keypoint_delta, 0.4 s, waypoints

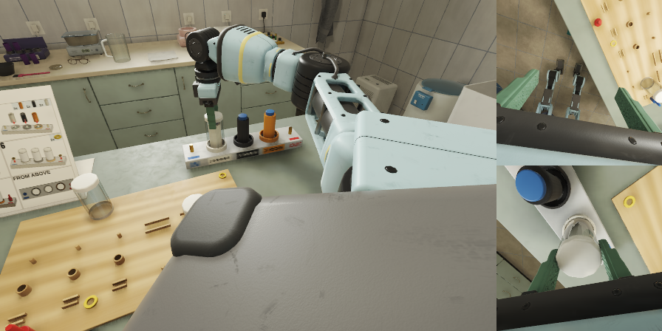R -104 367 657, 1 100 0, -1 0 -100, 55. L -299 184 60, 0 100 0, 34 0 94, 110. Base. Head -70 40. Camera 502, 0 64 77, 100 0 0

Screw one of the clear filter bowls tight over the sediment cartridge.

R500500500512500490487500510 L500500500 B500500500 E500500
